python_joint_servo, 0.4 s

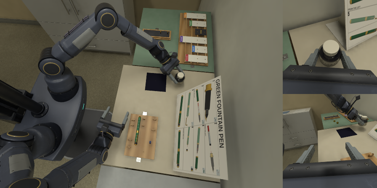R joints 7 47 8 123 91 46 8, 393 36 137, 14 94 -31, 99 -15 0, 90. L joints 26 58 2 69 61 32 65, 699 313 64, 68 -44 -59, -55 -84 0, 61. Torso joints 528. Base. Camera 575 -185 895, -9 40 -91, 99 14 -4
right.servo_j([0.114, 0.826, 0.133, 2.155, 1.586, 0.800, 0.143])
right.gripper.move(0.090)
left.servo_j([0.452, 1.005, 0.033, 1.212, 1.069, 0.553, 1.137])
left.gripper.move(0.061)
torso.move(0.528)
base.move(0.000, 0.000, 0.000)

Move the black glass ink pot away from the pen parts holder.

left.servo_j([0.383, 1.195, -0.070, 0.855, 1.033, 0.565, 1.389])
left.gripper.move(0.057)
